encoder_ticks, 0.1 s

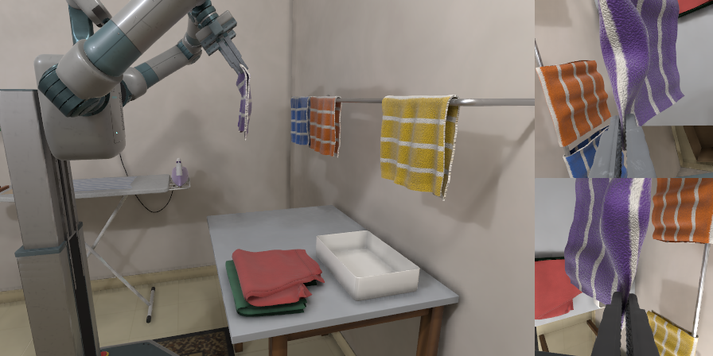R joints 128 22 -84 116 95 -99 10, 537 -49 1484, 57 -6 -82, 81 -10 57, 7. L joints 122 40 -79 119 93 -96 -16, 562 153 1486, 57 -6 -82, -81 10 -58, 7. Torso joints 891. Base. Camera 356 -1166 1392, 22 94 -24, 97 -23 0
3499,2300,1092,3362,3131,925,2158,7,3439,2499,1147,3407,3105,959,1870,7,891,0,0,2048

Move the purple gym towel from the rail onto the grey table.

3485,2260,1046,3352,3155,950,2246,7,3381,2537,1137,3400,3099,997,1766,7,891,0,0,2048
